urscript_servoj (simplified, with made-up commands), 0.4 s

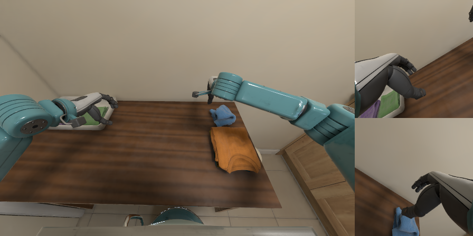R joints 79 35 -75 108 23 -86 77, 601 -154 1003, 30 -5 -95, 94 -16 31, 62, tips 15 9 124, 22 86 126, 4 85 125. L joints 21 54 -6 139 44 -76 47, 462 252 1022, 25 -26 -93, -96 1 -26, 57, tips 15 -11 125, 21 -83 125, 4 -83 125. Torso joints 300. Base. Head 0 49. Camera 149 -1 1353, 66 0 -75, 0 -100 0
right: servoj([1.3833, 0.6103, -1.3132, 1.8764, 0.4023, -1.5065, 1.3488])
right: rq_move(90)
right: set_thumb([0.015, 0.009, 0.124])
right: set_index([0.022, 0.086, 0.126])
right: set_middle([0.004, 0.085, 0.125])
left: servoj([0.3729, 0.9424, -0.0962, 2.4193, 0.7685, -1.3208, 0.8267])
left: rq_move(104)
left: set_thumb([0.015, -0.011, 0.125])
left: set_index([0.021, -0.083, 0.125])
left: set_middle([0.004, -0.083, 0.125])
set_torso([0.300])
set_base([0.000, 0.000, 0.0000])
set_head([-0.0007, 0.8495])

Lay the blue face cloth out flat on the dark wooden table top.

right: servoj([1.3864, 0.6486, -1.3147, 1.8711, 0.4407, -1.4070, 1.2543])
right: rq_move(119)
right: set_thumb([0.015, 0.016, 0.124])
right: set_index([0.022, 0.082, 0.126])
right: set_middle([0.004, 0.080, 0.125])
left: servoj([0.3719, 0.9429, -0.0955, 2.4186, 0.7689, -1.3197, 0.8261])
left: set_index([0.021, -0.082, 0.125])
left: set_middle([0.004, -0.083, 0.124])
set_head([0.0012, 0.8501])
